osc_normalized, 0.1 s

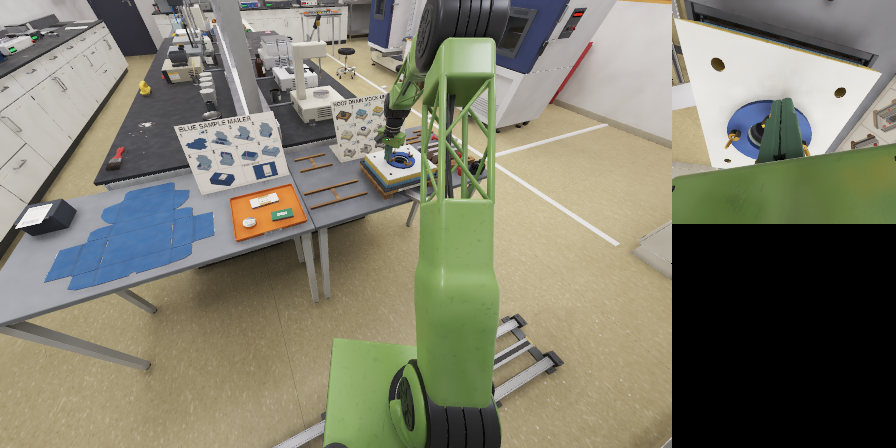R 950 49 115, 0 0 -100, 57 82 0, 0. Base. Head 5 49. Camera 17 202 704, 66 6 -75, 9 -100 0

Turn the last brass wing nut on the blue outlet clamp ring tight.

[0.043, -0.058, 0.001, 0.000, 0.000, 0.000, 1.00, 0.000, 0.000, 0.000, 0.000, 0.000]
